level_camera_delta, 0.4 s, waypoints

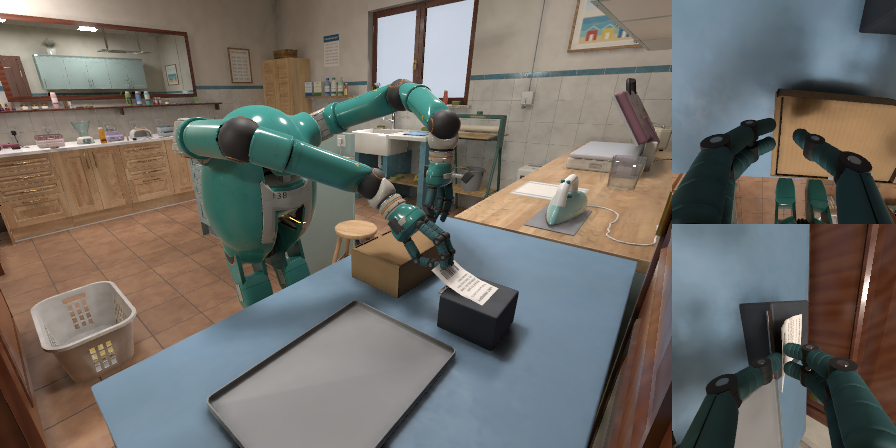R 214 336 626, 58 60 -55, 44 -80 -41, 0, tips 0 -9 144, 12 8 146, -12 7 146. L 259 312 842, 0 100 0, -69 0 -72, 18, tips 0 18 145, 12 -17 147, -12 -16 146. Base. Camera 447, -1 36 93, 100 2 0

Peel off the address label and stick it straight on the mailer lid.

R495438507492500492500t500501500i500500500m500499500 L500500500500500500501t500500499i500500500m500500500
